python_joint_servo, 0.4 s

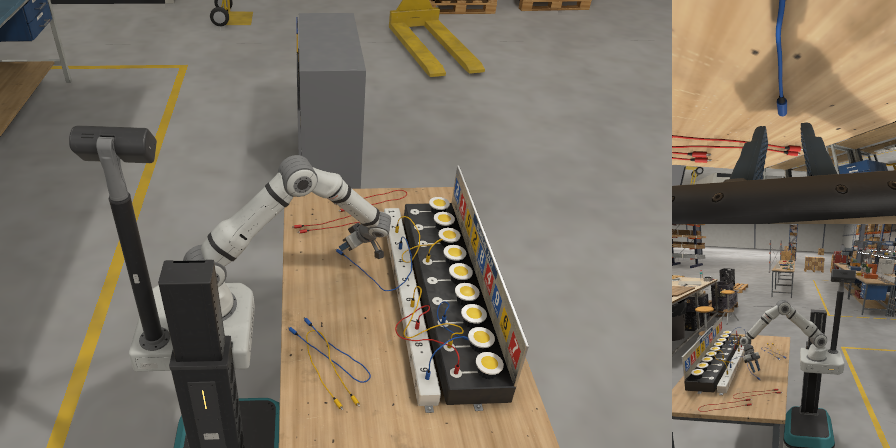R joints 71 43 95 39 67 42, 347 -448 62, 46 44 -77, -68 73 1, 32. Torso joints 550. Base. Camera -1344 -327 1480, 79 -4 -62, -4 -100 1
arm.servo_j([1.246, 0.755, 1.659, 0.684, 1.164, 0.726])
arm.gripper.move(0.032)
torso.move(0.550)
base.move(0.000, 0.000, 0.000)

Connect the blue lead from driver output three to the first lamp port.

arm.servo_j([1.251, 0.763, 1.669, 0.704, 1.156, 0.710])
